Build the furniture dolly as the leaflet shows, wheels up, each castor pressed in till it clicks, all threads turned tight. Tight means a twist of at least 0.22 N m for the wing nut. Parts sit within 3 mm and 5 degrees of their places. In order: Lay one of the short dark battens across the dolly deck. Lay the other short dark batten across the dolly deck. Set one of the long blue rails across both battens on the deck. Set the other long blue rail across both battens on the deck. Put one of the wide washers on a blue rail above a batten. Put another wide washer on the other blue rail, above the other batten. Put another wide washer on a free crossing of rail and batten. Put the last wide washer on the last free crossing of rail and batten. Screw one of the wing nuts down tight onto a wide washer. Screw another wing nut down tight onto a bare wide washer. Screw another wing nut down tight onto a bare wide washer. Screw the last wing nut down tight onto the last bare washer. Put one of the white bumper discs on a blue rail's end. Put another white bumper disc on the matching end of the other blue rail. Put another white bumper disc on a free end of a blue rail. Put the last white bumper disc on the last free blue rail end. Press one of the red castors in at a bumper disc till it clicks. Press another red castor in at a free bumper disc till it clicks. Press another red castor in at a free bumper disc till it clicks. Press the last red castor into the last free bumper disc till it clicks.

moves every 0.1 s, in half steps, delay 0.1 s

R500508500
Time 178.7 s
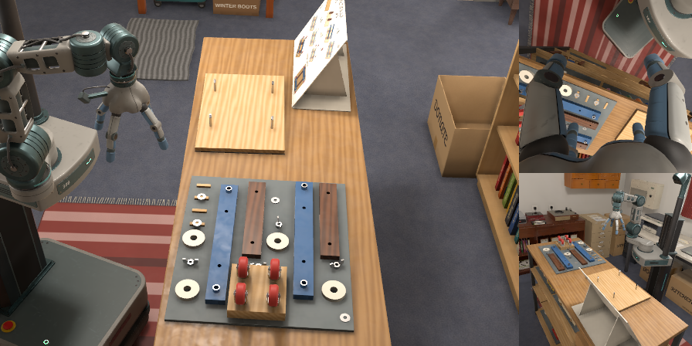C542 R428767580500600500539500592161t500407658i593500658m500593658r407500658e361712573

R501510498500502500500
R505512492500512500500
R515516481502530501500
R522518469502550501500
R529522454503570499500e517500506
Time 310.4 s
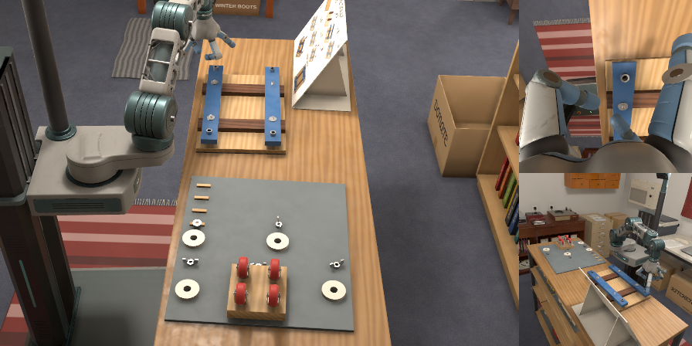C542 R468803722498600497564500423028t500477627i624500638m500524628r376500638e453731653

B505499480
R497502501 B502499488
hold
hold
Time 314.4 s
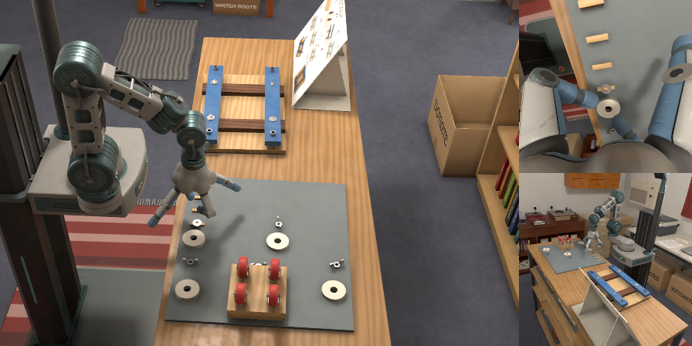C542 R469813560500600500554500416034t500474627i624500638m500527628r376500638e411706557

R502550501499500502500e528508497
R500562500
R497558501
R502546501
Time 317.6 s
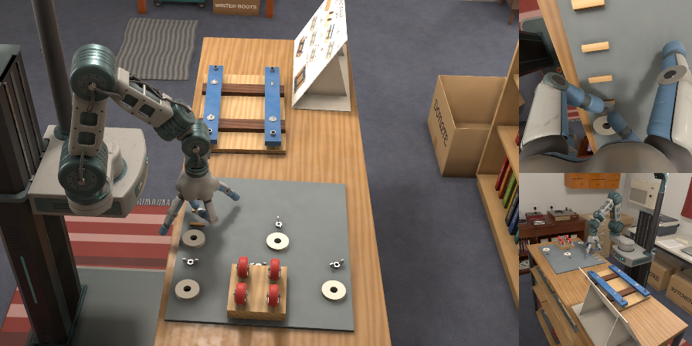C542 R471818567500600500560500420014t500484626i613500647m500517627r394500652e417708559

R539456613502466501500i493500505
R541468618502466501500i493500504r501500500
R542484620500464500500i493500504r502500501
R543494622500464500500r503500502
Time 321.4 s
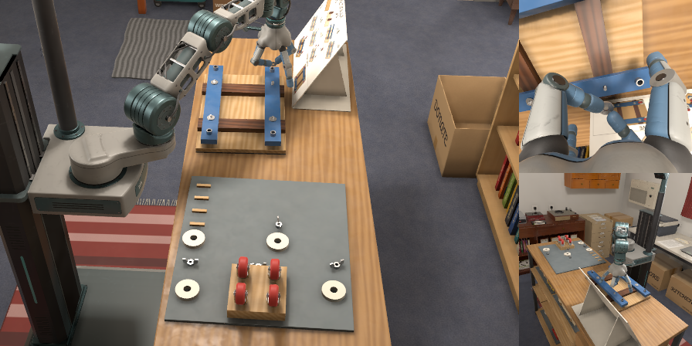C542 R520801711499600501584500554013t500484627i597500656m500516627r403500656e474736656

Re481478519
Re482484517
hold
hold
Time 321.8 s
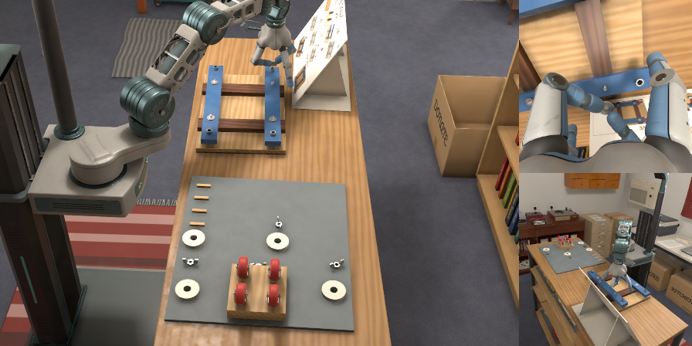C542 R520801711499600501584500554013t500484627i597500656m500516627r403500656e471733658

hold
hold
hold
hold
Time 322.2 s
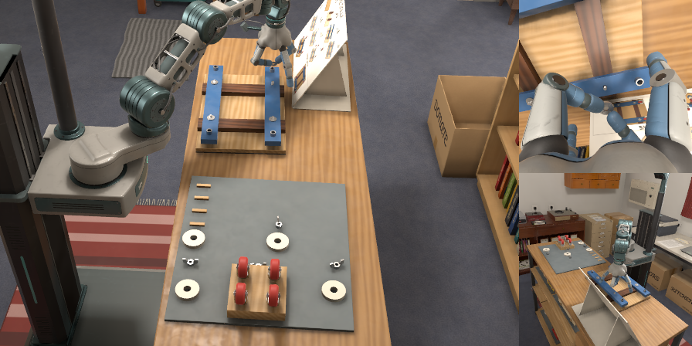C542 R520801711499600501584500554013t500484627i597500656m500516627r403500656e471733658

R500518500
R498536499
R499556497
R501566498
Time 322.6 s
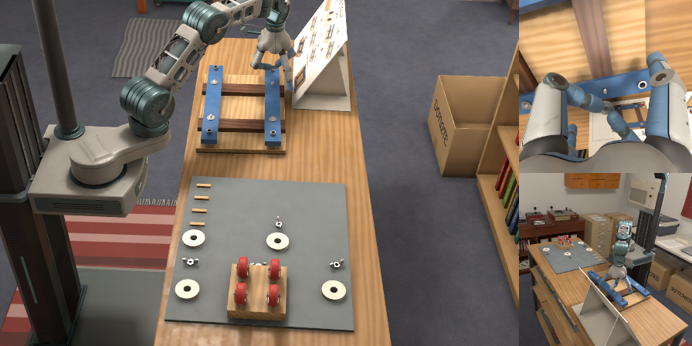C542 R520807711499600501584500554013t500484627i597500656m500516627r403500656e471734659

R500560500
R500544500
R500524500
R501510498
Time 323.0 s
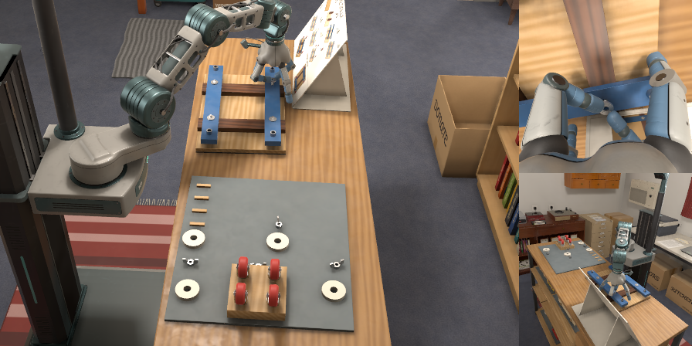C542 R521817711499600501584500554013t500484627i597500656m500516627r403500656e472736660

R500504500
hold
R497502501
hold
R498502499
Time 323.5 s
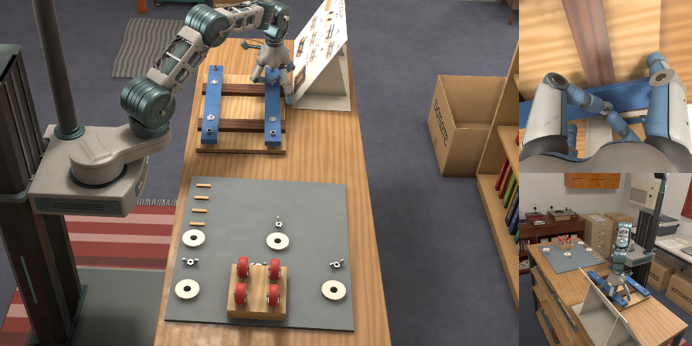C542 R520817711499600501584500554013t500484627i597500656m500516627r403500656e472736660

R499502497
hold
R501502498
R503504499
hold
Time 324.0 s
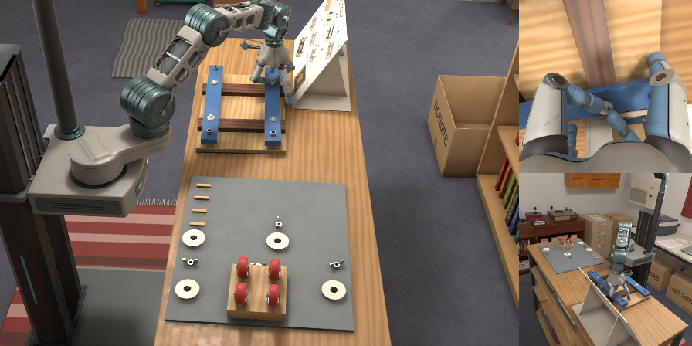C542 R520817711499600501584500554013t500484627i597500656m500516627r403500656e472736659

R502502501
R499502502
hold
R497504501
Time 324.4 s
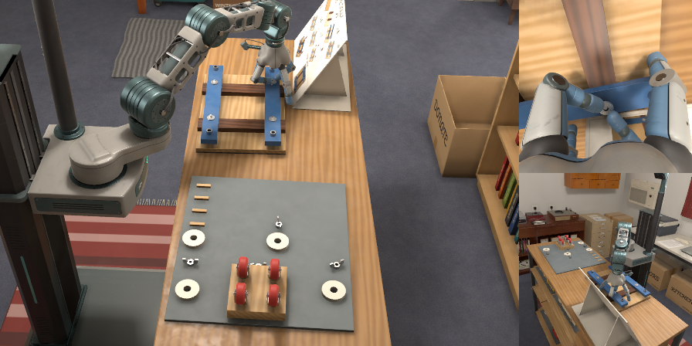C542 R521818711500600501584500554013t500484627i597500656m500516627r403500656e472736660

hold
R497502498
R499502497
hold
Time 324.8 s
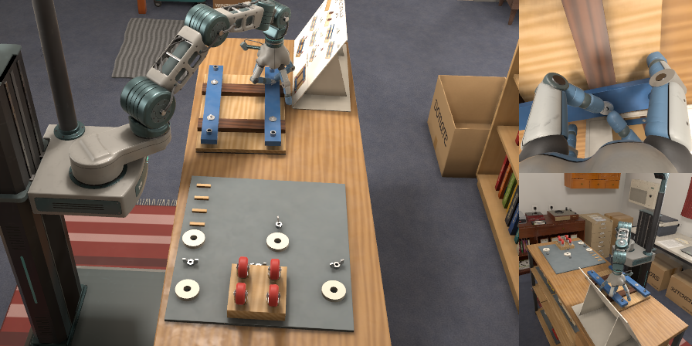C542 R520818711499600501584500554013t500484627i597500656m500516627r403500656e472736659

R501504498
hold
R500504500
hold
hold
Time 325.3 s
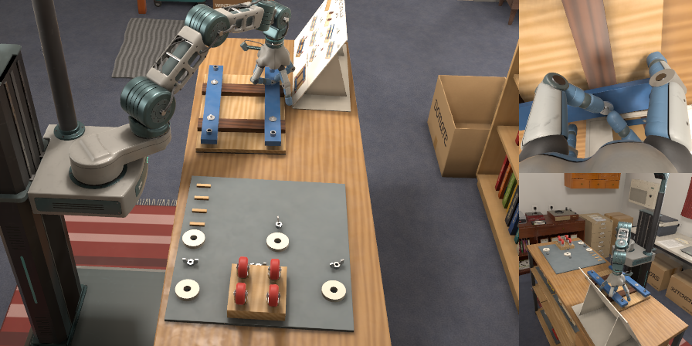C542 R520818711500600501584500554013t500484627i597500656m500516627r403500656e472736660

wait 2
R500506500t500501499m500498499
R500512500t500501500m500501500
R500512500t500498500m500502500
Rt500495500m500505500
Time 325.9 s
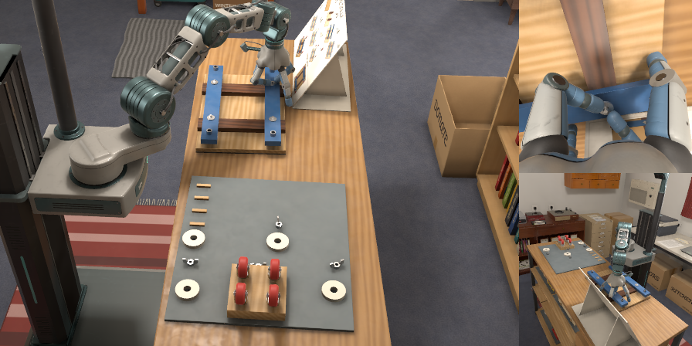C542 R520820711499600501584500554014t500484627i597500656m500517628r403500656e473737660

Rt500493500i508500496m500506500r492500496
R501502498i517500490r485500491
Rt500497500i518500489r482500488
Ri517500489r483500488
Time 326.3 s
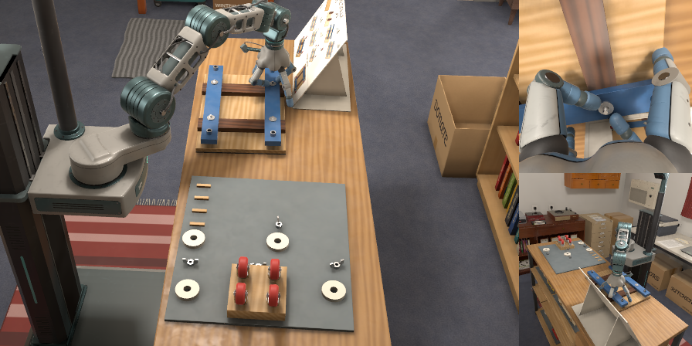C542 R520820711499600501584500554027t500477627i610500649m500523628r390500649e473737660

Ri512500491
Ri508500493r492500494
R500500500r495500496
R500488500r497500497
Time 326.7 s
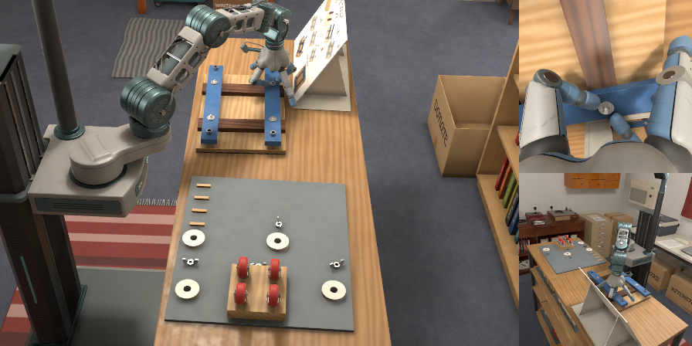C542 R521820711499600501584500554027t500477627i622500640m500523628r378500640e473737660

R500470500i502500498
R498442499i501500499
R498426499
R498434499
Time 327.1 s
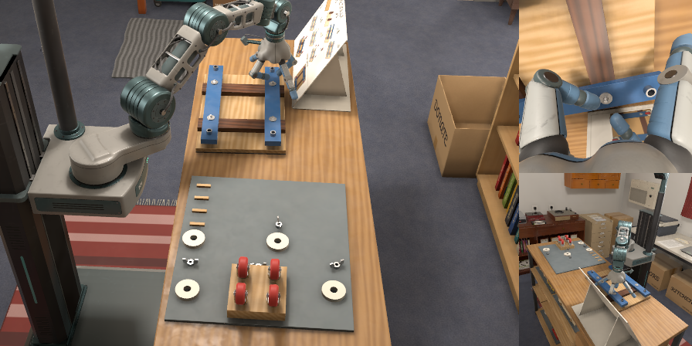C542 R521808711500600501584500554028t500477627i624500638m500523628r376500638e471734658

R500458500
R500482500
R500496500
hold
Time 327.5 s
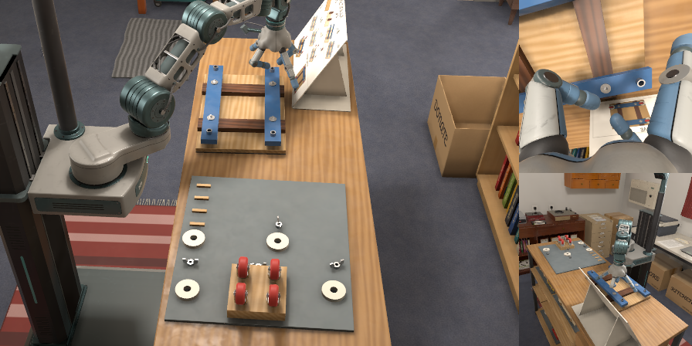C542 R521802711500600501584500554028t500477627i624500638m500523628r376500638e471733658

hold
Rt500499501
Rt500493511i496500503m500507510r504500503
Rt500474526i487500510m500528527r513500510
Rt500452529i477500515m500554530r523500515
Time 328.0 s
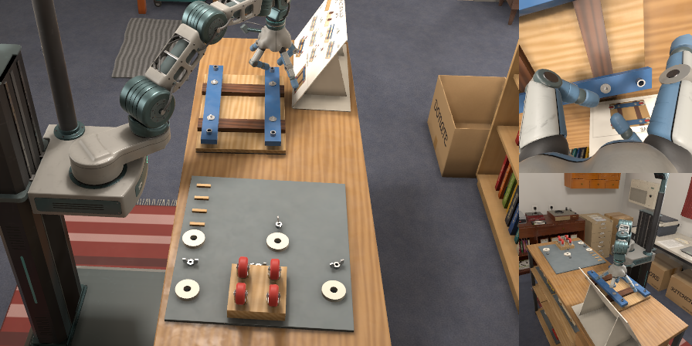C542 R521802711500600501584500554045t500467641i619500642m500531639r381500642e471733658

Rt500441517i475500515m500561518r525500515
Ri481500510m500544505r519500510
Rt500478498m500524498
hold
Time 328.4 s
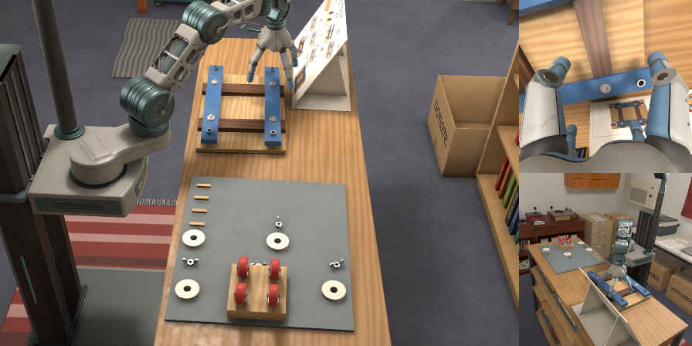C542 R521802711500600501584500554161t500408658i595500657m500590658r405500657e471733658

hold
R495498482t500506500i493500501m500494500r507500501
R490494460500498500500t500512500i487500500m500488500r513500500
R485488424500496500500t500511500i488500500m500488500r512500500
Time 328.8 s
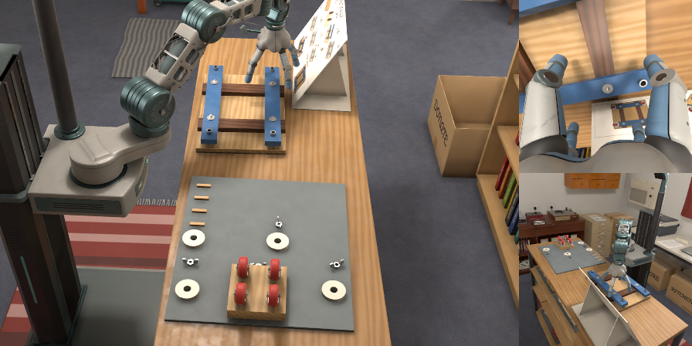C542 R519802707500600501584500554156t500413658i587500658m500588658r413500658e470730655

R480486394500492500500t500511499i489500499m500489499r511500499
R478486374500490500500t500511500i489500500m500489500r511500500
R479488366499490502500t500511500i488500500m500489500r512500500
R481494362499492502500t500512500i488500500m500488500r512500500
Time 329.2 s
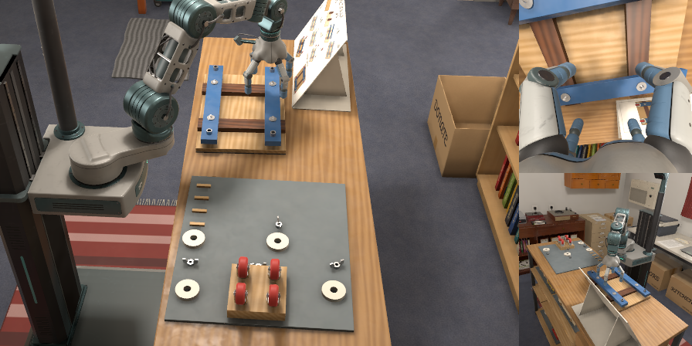C542 R515799682500600501580499559127t500428658i573500657m500574658r427500658e463716635

R486498363499492502500t500511500i488500500m500489500r511500500
R488500362499490502500t500511500i488500500m500488500r512500500
R491500361498490503500t500512500i488500500m500488500r512500500
R496502362498490503500t500512500i488500500m500488500r512500500
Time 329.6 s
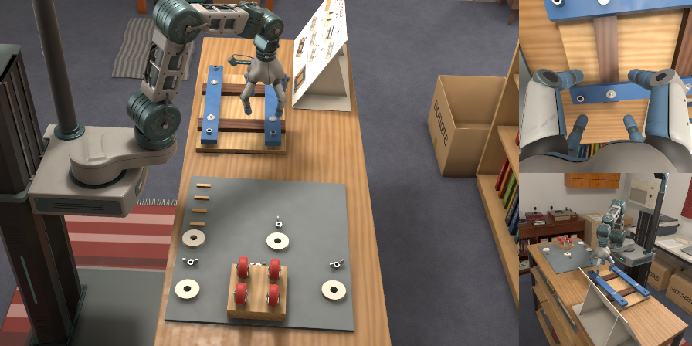C542 R513798653500600501576499565099t500442658i559500658m500560658r441500658e456709616

R498502361497490501500t500512500i488500500m500488500r512500500
R502502363497490501500t500512500i488500500m500488500r512500500
R504502363497492501500t500512500i488500500m500488500r512500500
R507504362499492502500t500506500i488500500m500488500r512500500
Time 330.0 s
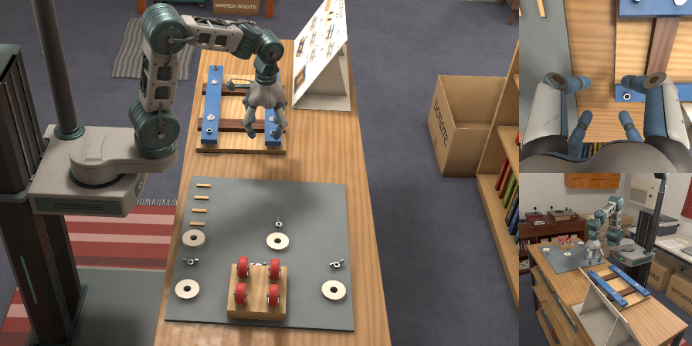C542 R513798623500600501571500570069t500458658i545500658m500546658r455500658e450707600

R509504363500490500500t500506500i495500500m500494500r506500500
R513506364498490499500i495500500m500494500r505500500
R518512364497490501500t500504499i496500499m500495499r505500499
R521522366499492502500t500501500i499500500m500499500r501500500
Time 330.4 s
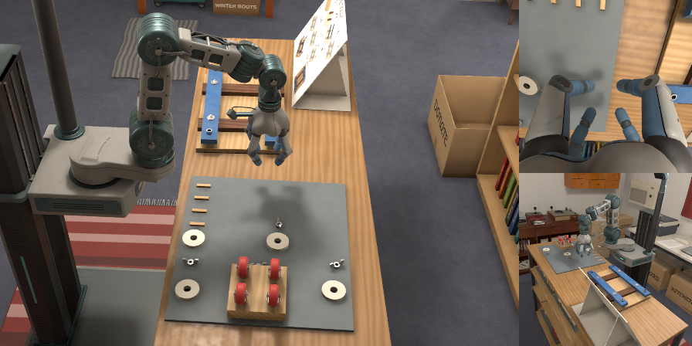C542 R516799594500600500566500575055t500464658i537500657m500537658r463500658e450707588

R522530369500492500500i499500500m500499500r501500500
R524536377498492499500
R525540390498492499500
R521534419498494499500
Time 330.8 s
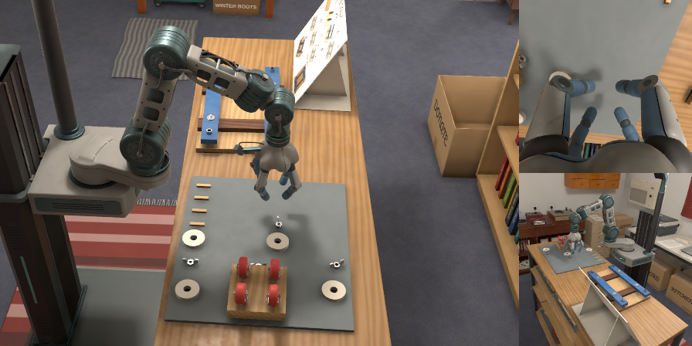C542 R521806568499600501561500579054t500464658i536500657m500536658r464500658e458710577

R513524449
R507512478
hold
R500502500498500499500
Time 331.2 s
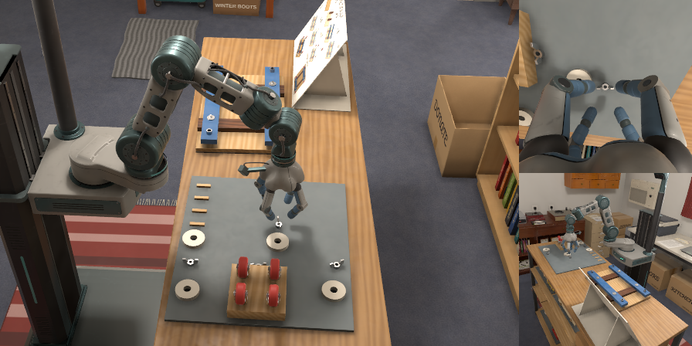C542 R523809561499600500560500580054t500464658i536500657m500536658r464500658e461711574

hold
R499502502
hold
hold
hold
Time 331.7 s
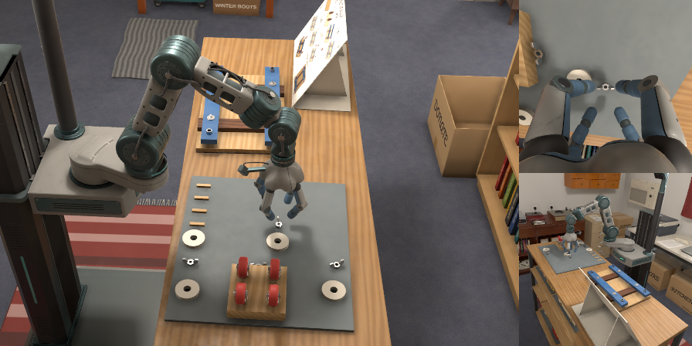C542 R523809561500600500560500580054t500464658i536500657m500536658r464500658e460711574

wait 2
R500516500t500506500i490500500m500490500r505500500
R502532501500498500500
R502548501t500506500i495500500m500495500r505500500
R500556500t500506500i496500500m500496500r505500500
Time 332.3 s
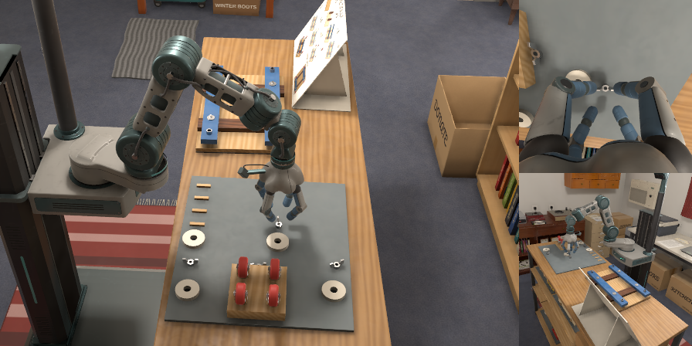C542 R523813561500600500559500581041t500469658i529500657m500529658r468500658e463712573

R498548499r505500500
R501532498t500502499i496500499m500496499r503500499
R500516500t500504498i493500497m500493497r507500497
Rt500501500i500500501m500500499r502500500
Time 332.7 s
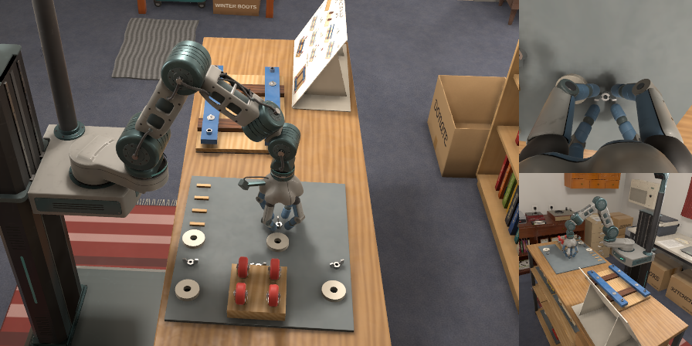C542 R523821561500600500559500581033t500474657i525500657m500525657r473500657e467714573

Ri502500501m500502501
hold
Rt500505500i495500500m500497501r503500501
Ri495500500r504500500
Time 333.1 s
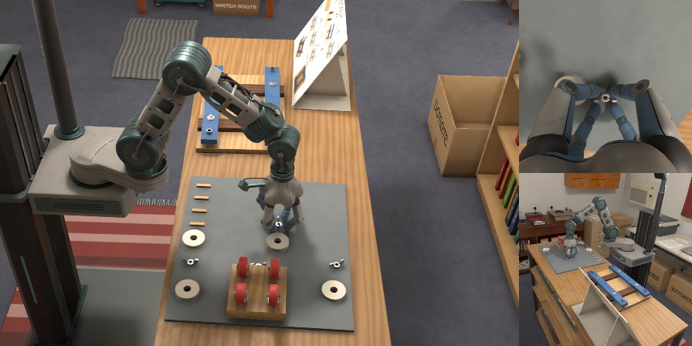C542 R523822561500600500559500581032t500475658i525500657m500526657r474500657e467714573

Rt500505500i495500500m500495500r505500500
Rt500505500i495500500m500495500r505500500
Rt500505500i495500500m500495500r505500500
Rt500505500i495500500m500495500r505500500
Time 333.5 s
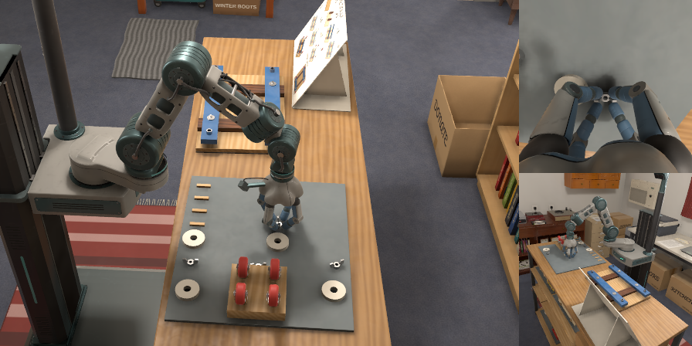C542 R523822561500600500559500581019t500482657i519500658m500520658r480500658e467714573

Rt500505500i495500500m500495500r505500500
Rt500505500i495500500m500495500r505500500
Rt500503500i495500500m500495500r505500500
Rt500502499i497500499m500497499r503500499
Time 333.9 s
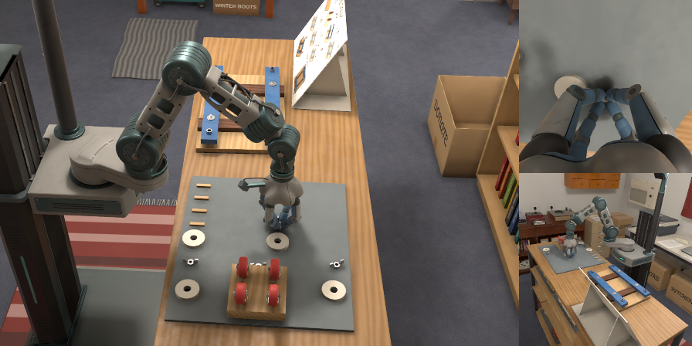C542 R523821561500600500559500581009t500487658i514500658m500515658r485500658e467714573

Rt500504497i494500496m500494496r506500496
hold
Ri495500497
Rt500503499
hold
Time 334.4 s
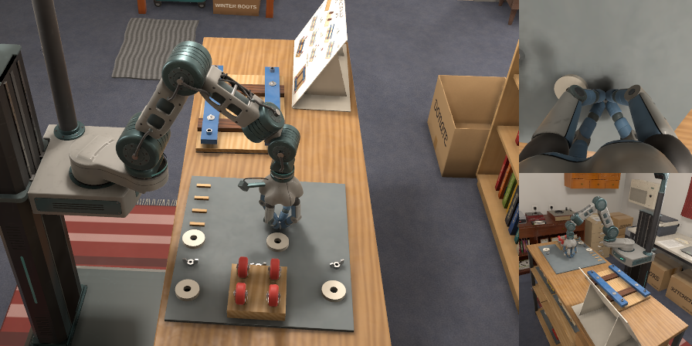C542 R523822561500600500559500581008t500487657i513500657m500514657r485500657e467714573

hold
R500486500
R500468504500498500500
R500450526500490500500
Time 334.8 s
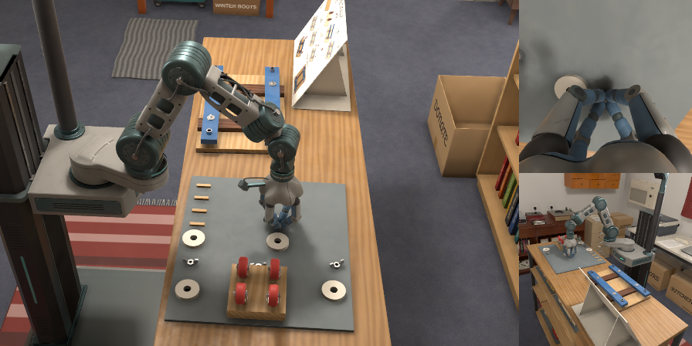C542 R523819561500600500559500581008t500487657i513500657m500514657r485500657e465713573

R501442555500482500500
R501440588500472500500
R498446610502464501500
R497460624502460501500
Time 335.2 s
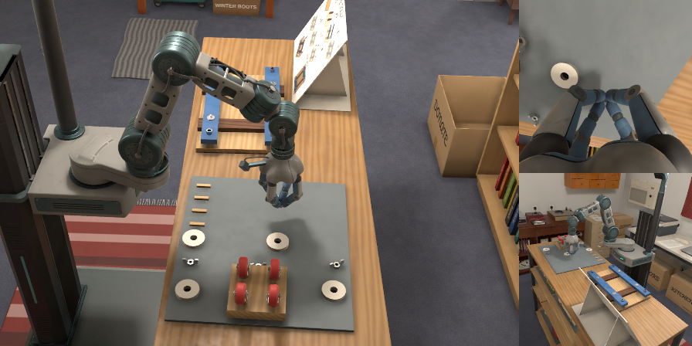C542 R523807575500600500545500589008t500487657i513500657m500514657r485500657e458710581

R498476629500458500500
R499490632500456500500
R499498632502456501500
R499502632502456501500
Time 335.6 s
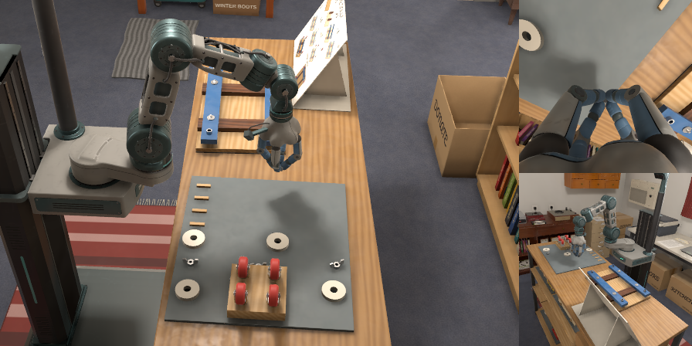C542 R522802602500600500515500599008t500487657i513500657m500514657r485500657e458709592

R498502634500456500500
R498500634500456500500
R499498632500456500500
R497496631502456501500
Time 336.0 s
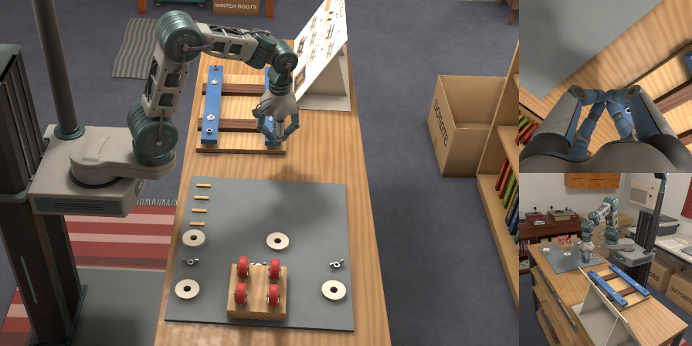C542 R522801631500600499482500598008t500487657i513500657m500514657r485500657e462711605

R497494631503456499500
R499494632501456498500
R499492632501458498500
R498492634500458500500
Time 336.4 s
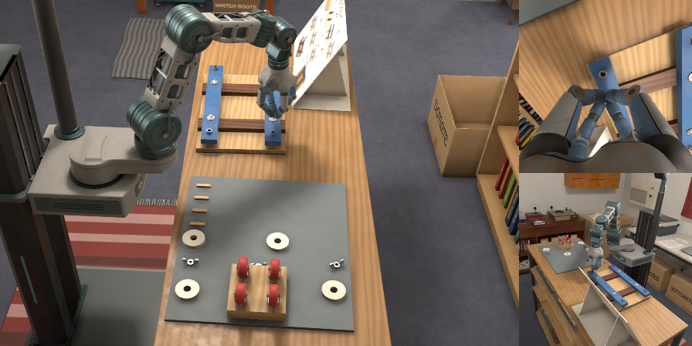C542 R521800659500600500452500587008t500487657i513500657m500514657r485500657e466715621

R497490631500456500500
R497490631503456499500
R498490629503458499500
R499488625501460498500
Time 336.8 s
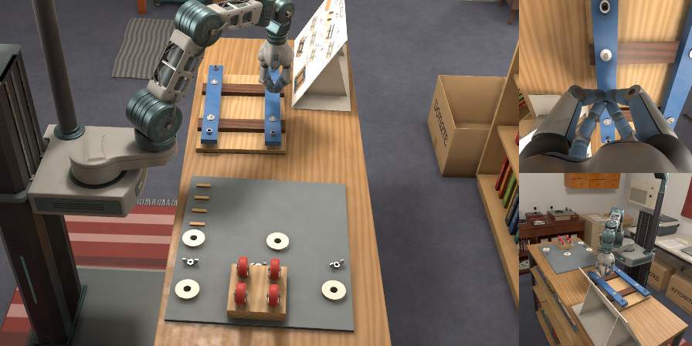C542 R521797688499600500426500567008t500487657i513500657m500514657r485500657e471724640

R500488616501462498500
R498492584501472498500m499496498r505500498
R501496550501484498500
R500498522503492499500
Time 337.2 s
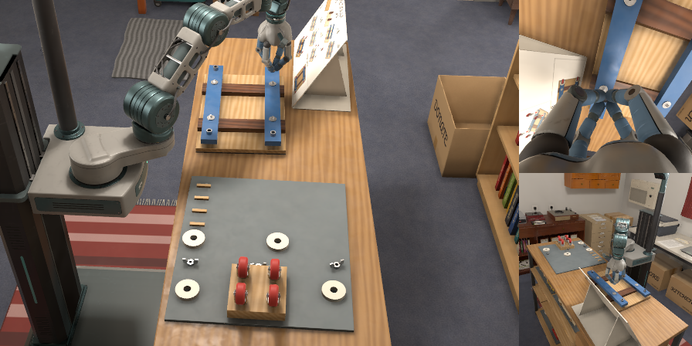C542 R520795709500600500412500548008t500487657i513500657m500514657r485500657e472735656

R501500506
hold
hold
hold
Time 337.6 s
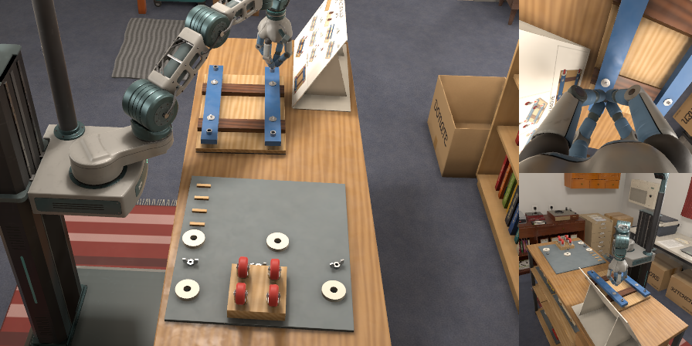C542 R521794711500600501411500546008t500487657i513500657m500514657r485500657e473735657

hold
hold
R500522500
R500542500497502501500
R500558500
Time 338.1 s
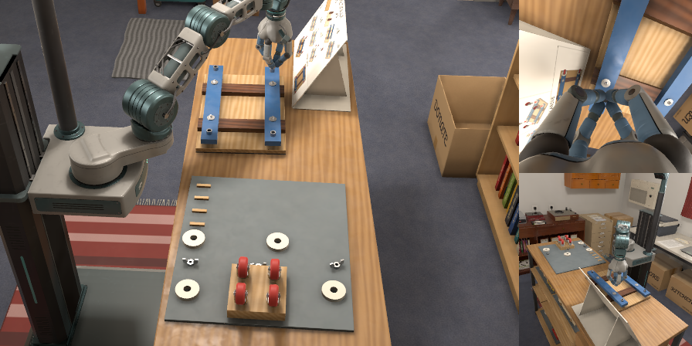C542 R521797711500600500411500546008t500487657i513500657m500514657r485500657e473736657

R498562499
R499548497
R501526498
R500514500
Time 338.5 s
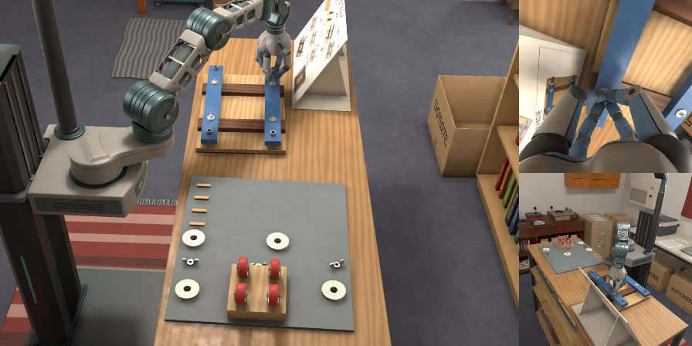C542 R521808711500600499412500547008t500487657i513500657m500514657r485500657e474738657

R499512502
R500508500500510500500
R500504500500526500500
R498504499500550500500
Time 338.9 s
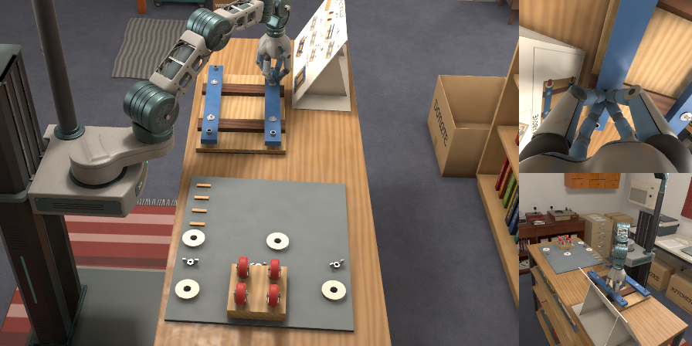C542 R521809711500600499414500551008t500488657i513500657m500514657r485500657e474738657

R497504501500572500500
R499504502500588500500
R499504502498598499500
R499506502498602499500
